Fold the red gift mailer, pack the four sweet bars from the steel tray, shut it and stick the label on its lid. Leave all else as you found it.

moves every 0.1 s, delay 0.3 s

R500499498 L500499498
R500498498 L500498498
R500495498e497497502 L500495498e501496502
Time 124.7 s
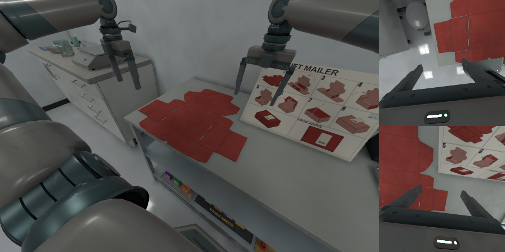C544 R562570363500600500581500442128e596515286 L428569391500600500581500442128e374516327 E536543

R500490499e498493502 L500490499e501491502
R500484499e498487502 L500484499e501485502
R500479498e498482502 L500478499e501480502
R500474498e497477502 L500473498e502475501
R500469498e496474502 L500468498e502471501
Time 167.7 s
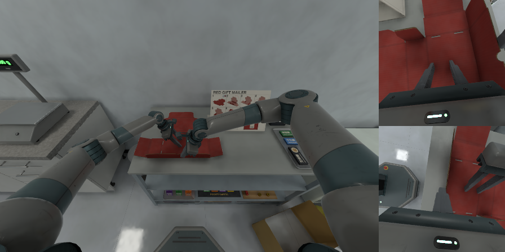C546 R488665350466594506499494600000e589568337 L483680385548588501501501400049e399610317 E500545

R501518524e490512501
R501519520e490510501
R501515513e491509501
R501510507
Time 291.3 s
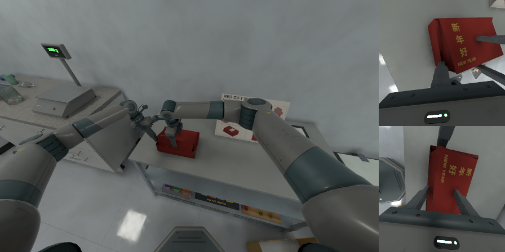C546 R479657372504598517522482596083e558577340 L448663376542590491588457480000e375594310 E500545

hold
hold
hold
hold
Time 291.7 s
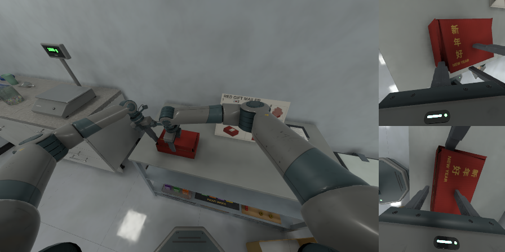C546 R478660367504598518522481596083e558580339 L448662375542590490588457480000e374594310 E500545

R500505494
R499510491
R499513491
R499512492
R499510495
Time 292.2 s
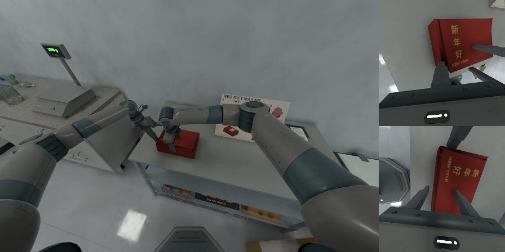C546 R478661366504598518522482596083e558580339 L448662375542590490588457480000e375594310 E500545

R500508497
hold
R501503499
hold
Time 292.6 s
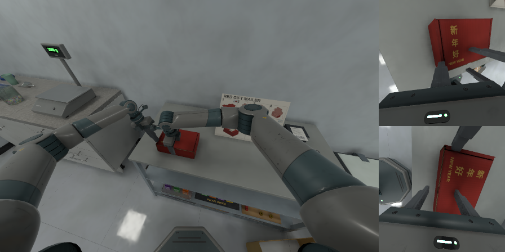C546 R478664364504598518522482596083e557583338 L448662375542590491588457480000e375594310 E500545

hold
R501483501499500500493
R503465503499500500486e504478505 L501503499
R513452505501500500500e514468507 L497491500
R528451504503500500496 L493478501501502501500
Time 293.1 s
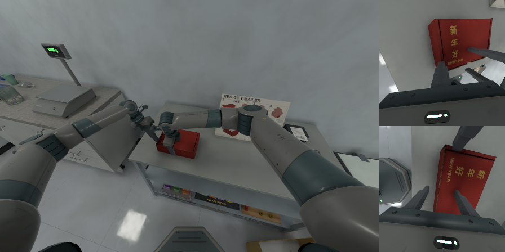C546 R477665364504598518522482596083e557584338 L448663375542590491588457480000e375594310 E500545

R552464503506500499500 L492467506504510502500
R574478501509500498497 L496462511508520502500
R589490500511500497500 L502468516512531503500
R594496499511500497497 L506477521514538504500
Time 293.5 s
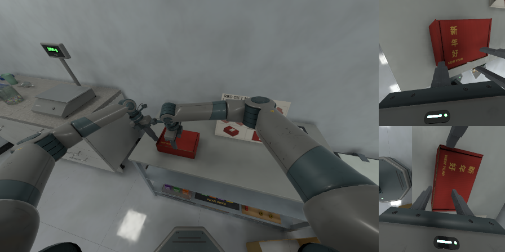C546 R482652365504598519522480596065e561576339 L447660375542590490588457479000e374593309 E500545

R593498499511500497500e582493478 L508484523515543504500
R592498499511500497496e580492473 L509487524516544504500
R592498499511500497500e579493467 L510488524517545504500
R592498498511501497497e579494461 L510488524517545505500
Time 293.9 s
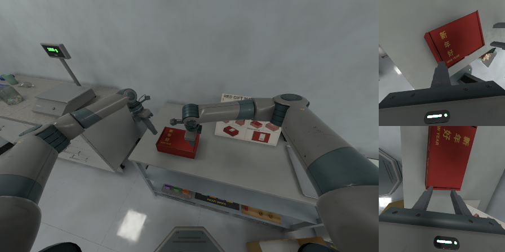C546 R508649366507595530521469593059e584572337 L446650381535593489577464447000e377588314 E500545

R592498498511501497500e577496455 L511488525517546505500
R592498498512500497497e573494450 L510489524516543505500
R592498498512500496500 L507492518512532503500
R592498498512500496497 L504495510
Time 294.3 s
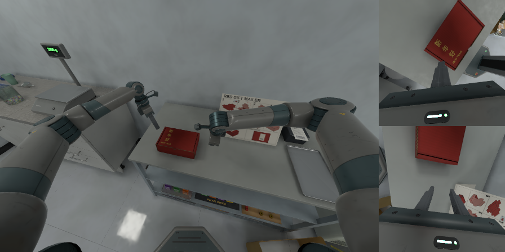C546 R537648366509590542520457588052e610569328 L449647389526596491544480412000e385584321 E500545

R592498498511500496500
R591497498511500497496
R591497498512500497500e554495425
R591497498512500497497e548492424
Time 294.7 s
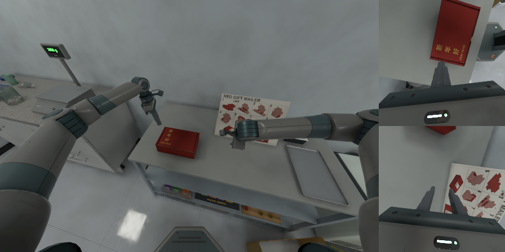C546 R565648366512584553519446582046e633568311 L451645394520598495513492401000e390580325 E500545

R592497498512500497500
R592497498512500497497
R591496498512500497500
R592496498512500497497
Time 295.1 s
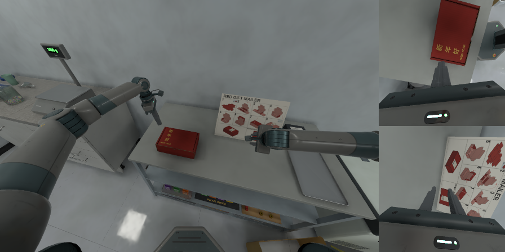C546 R593647367514577563517436575039e651566288 L451645395520598495512493401000e391580326 E500545

R592497498512500496500
R592498498513500496496
R590502499514501496500
R587506501515501496500
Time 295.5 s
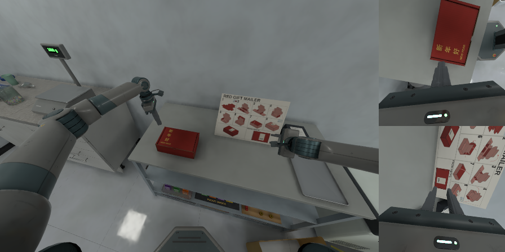C546 R622647367516568572515426566033e662564264 L451645395520598495512493401000e391580326 E500545

R579512503516501496500
R571518504516501495495
R564522505517501495500
R560525506517501495500e494522526
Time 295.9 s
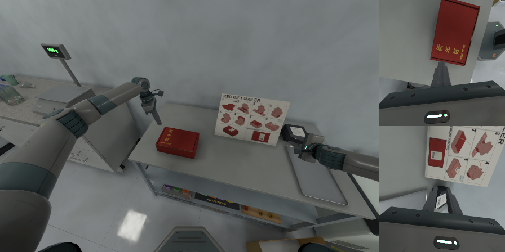C546 R650648368519555581513416553029e665563249 L451645395520598495512493401000e391580326 E500545

R552524506517501496500
R534516504512500497500
hold
hold
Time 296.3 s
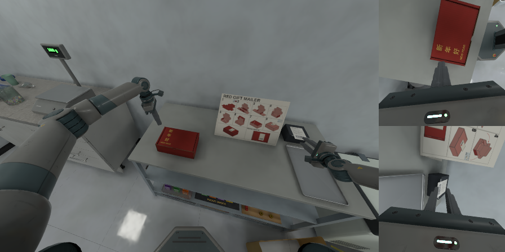C546 R672655370523539589509408538024e665567250 L451645395520598495512493401000e391581326 E500545

hold
hold
hold
hold
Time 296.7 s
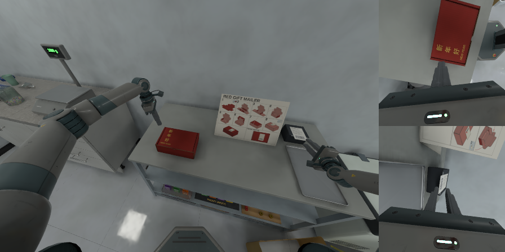C546 R678659371523531592507405530024e663572255 L451645395520598495512493401000e390581326 E500545

hold
R498498500
R497498500 L498499499
hold
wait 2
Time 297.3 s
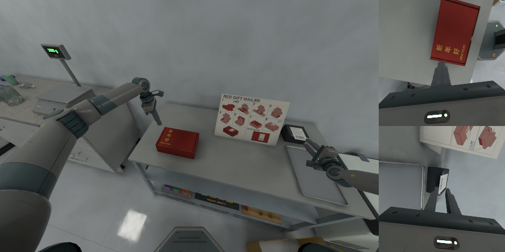C546 R678659371524531592507405530024e663572255 L451645395520598495512493401000e391581326 E500545

R500502508502499500500
R502506516503499499497
R503509523504499499500
R504510525504499499497
R504508522
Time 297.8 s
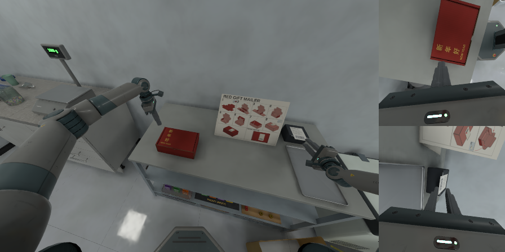C546 R678659372523530592507405530024e663572256 L450645395520598495512493401000e391581326 E500545

R503505518502500499500 L499499499
R502502511
hold
hold
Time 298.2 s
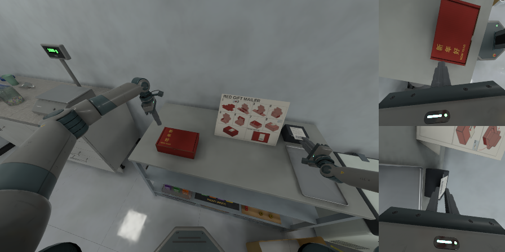C546 R679662379522527594506404526018e660578262 L450645395520598495512493401000e390581326 E500545

hold
hold
R499498499500500500482
hold
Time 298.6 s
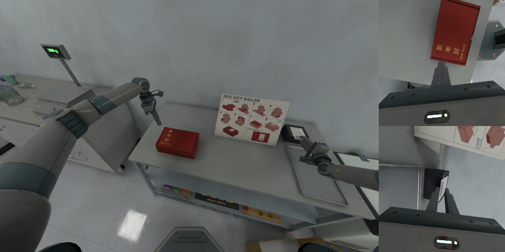C546 R680663383523526594506403525018e659580265 L450645395520598495512493401000e391581326 E500545

hold
hold
hold
hold
hold
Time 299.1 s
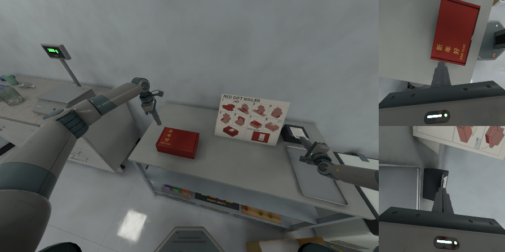C546 R680663383523525594506403525000e659580265 L450645395520598495512493401000e391581326 E500545

hold
R499498499
R499494498
R498487498
R498479495
R495467486
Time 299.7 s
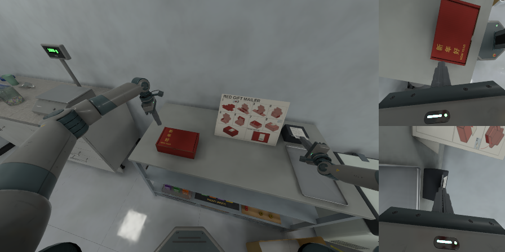C546 R680663383523525594506403524000e659580265 L451645395520598495512493401000e391581326 E500545

R492457475
R484455462
R475459452
R461469446
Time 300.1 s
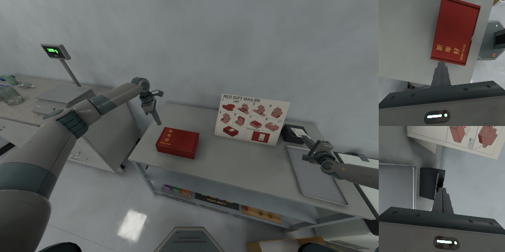C546 R679657381523526594506403525000e661576261 L450645395520598495512493401000e390581326 E500545

R447478447
R430487459500499500500
R417492475499499500500
R408496491498499501500
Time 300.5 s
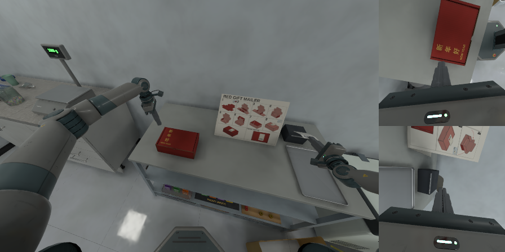C546 R672645366523526594506403525000e665566247 L450645395520598495512493401000e390581326 E500545

R404498501e495520536
R403500506498500501500
R403499507498500500500
R402499508497500500500
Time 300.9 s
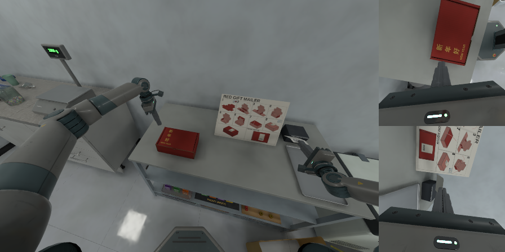C546 R647643359522527594506404527000e666564243 L450645395520598495512493401000e391581326 E500545

R402499507e474536573
R402499508498499501500e466538577
R403499508498499500500e457541580
R403499508498499500500e448543580
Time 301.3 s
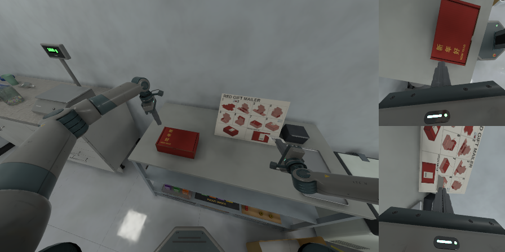C546 R617642361522530593507405529000e662572259 L451645395520598495512493401000e391580326 E500545

R402499508498500500500e439545579
R402499508498500501500e430543576
R402499507498500501500e423541571
R403499507497500501500e417538565
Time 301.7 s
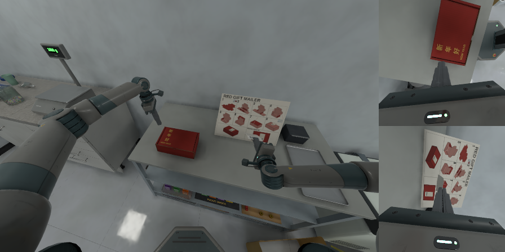C546 R587642364522532592507405531000e651585283 L451645395520598495512493401000e391580326 E500545

R403499507e412535558
R403499508498500500500e409531551
R403498508498500501500e406527543
R403499507498500501500e405522536
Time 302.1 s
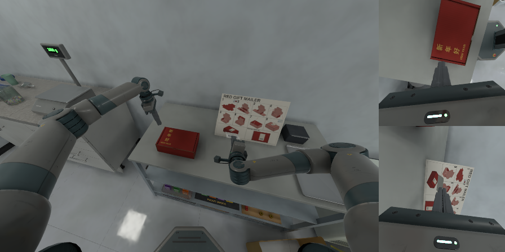C546 R557642366522535591508406534000e628598305 L451645395520598495512493401000e391580326 E500545

R403498507497499501500e407525524
R403499507e408531511
R404499507497499501500e409530503
R404499507e408521501
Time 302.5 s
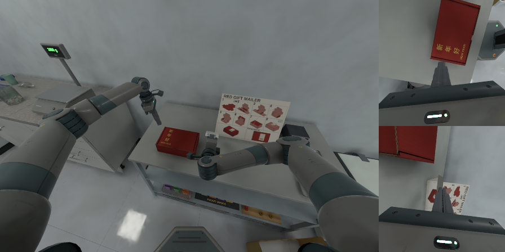C546 R527643369522537590508407536000e599607320 L451645395520598495512493401000e391580326 E500545

R409499507498500501500e412510501
R434499505
R462499502
hold
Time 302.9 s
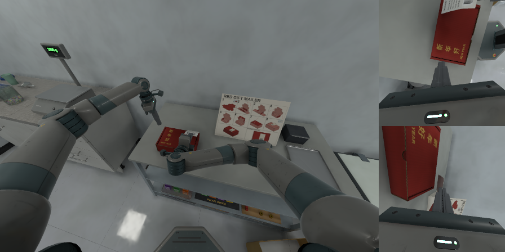C546 R497643371521539589509408538000e570616322 L451645395520598495512493401000e391580326 E500545

hold
hold
R501499500500499500500
hold
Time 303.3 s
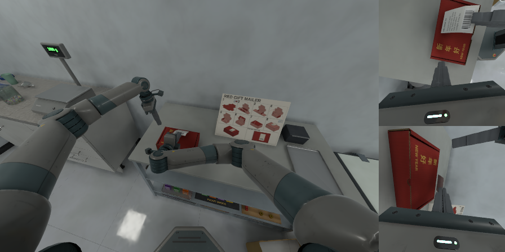C546 R484642372522540589509409539000e554617322 L451645395521598495512493401000e392580326 E500545

R501501499 L504500498501501500510
R501510499500501500500 L522502493502506503508
R501521498500502500500 L543504487504512507500e526500512
R501528495 L560506483505517509504e538499517
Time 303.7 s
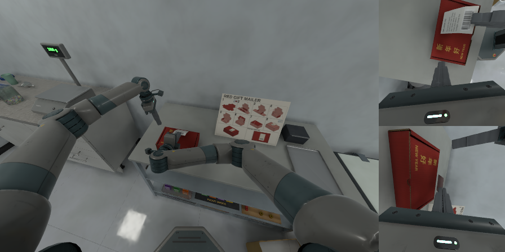C546 R484643372521541589509409540000e554617322 L451645395521598495512493401000e391580326 E500545

R501529493 L568507482506519510509e546499519
R500528491 L570509481506520511500e552499519
R499525491 L568511481506520510500
R499520493 L556517484505516508500
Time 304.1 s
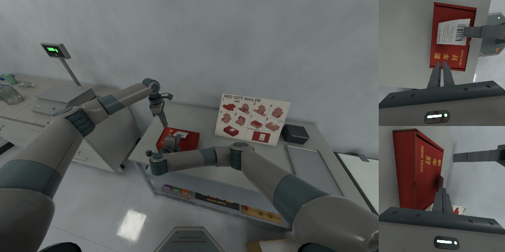C546 R484649372522540589509409539000e553619321 L463647391514599497500497400015e397580328 E500545

R499516494 L541525488504512506500
L524531492
R500504498 L512532496502504502503
R500501499 L505528498
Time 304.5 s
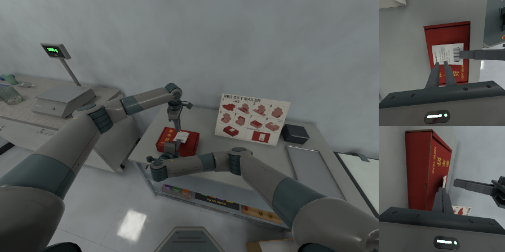C546 R483657370523540589509409539000e552623317 L483651387503600501480502402015e412581334 E500545

L502522498
L501514499
hold
hold
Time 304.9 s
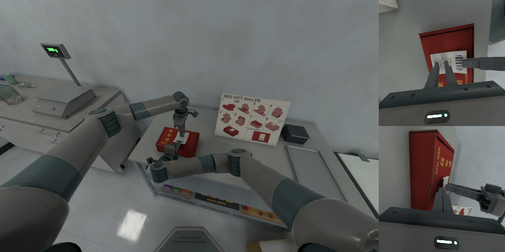C546 R483659369523541589509409539000e552624316 L487661385500600503475503403018e418586334 E500545

L500505499
hold
R500498499501500500500
hold
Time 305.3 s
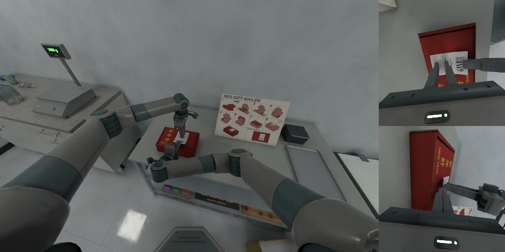C546 R483659370522541588510409540000e552625317 L487662386500600503475503403018e419587334 E500545

hold
R500498499501500500512
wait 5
R500498497
R498495489
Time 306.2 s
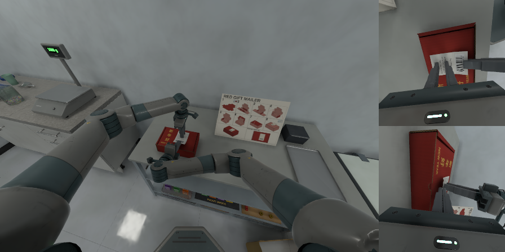C546 R483659370523541588510409540001e552625317 L487662386501600502475503403019e419587334 E500545

R498491481499498500511
R505486479495490500500
R517482482490480501514e555484513 L500503498
R536479488484473501500e587471517 L498496493
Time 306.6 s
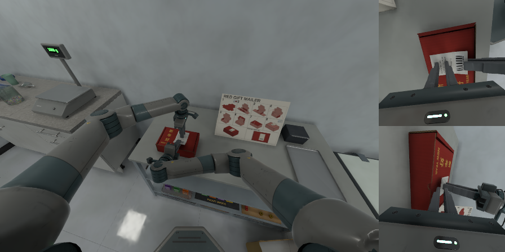C546 R483658369523540589510408539012e552625317 L487662386501600503475503403018e419587334 E500545

R551478491480471500511e608461514 L497489486
R563479492479474499500e614453507 L494487474
R569480491478477498512 L492489466
R572481490478480498500 L491497464
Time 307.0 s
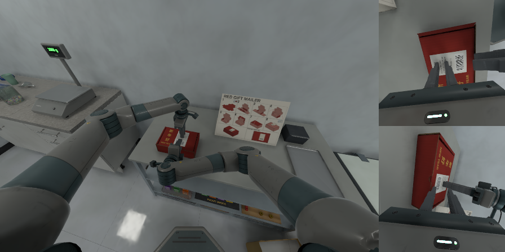C546 R486654363508548587503412548037e564621319 L488662386501600503475503403018e419587334 E500545

R570482491479482497500 L491505468
R552486493485488498500 L493512478
R530490496491493499500 L496516486499500500500
R512495497 L498513493
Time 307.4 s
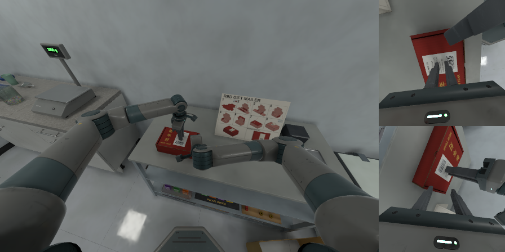C546 R506648361488567573486426566060e598607320 L485659377501600504475504403018e411587332 E500545

hold
hold
hold
hold
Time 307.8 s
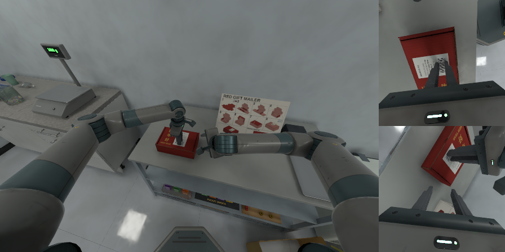C546 R519645360482576562478435573060e615596316 L483663372501600503475503403018e407589330 E500545

hold
hold
R500500500
hold
hold
R500500499
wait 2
L498493498e500493502
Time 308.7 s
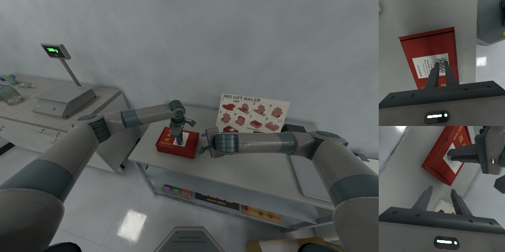C546 R520645360482577562478436573060e616596316 L484663372501600503475503403017e408590330 E500545

L496480498499500500509
L484468501499499500500
L470460505500498500520
L452463508499497500500
L439468511499496500511
L432471513499496500500
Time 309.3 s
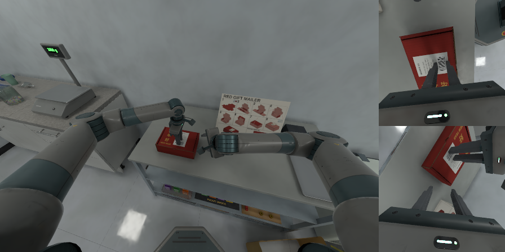C546 R520645360482577562478436573060e616596316 L482659371501600502476503403026e406587330 E500545

L429474514499496500511
L428473514499496500500
L431474513499496501500e463480483
R500499499 L449481508499497501500
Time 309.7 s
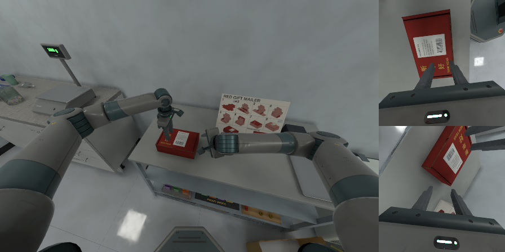C546 R520645360482577562478436573060e616596316 L466649375501600502479502402049e394580327 E500545

L471489504
hold
L497498500
hold
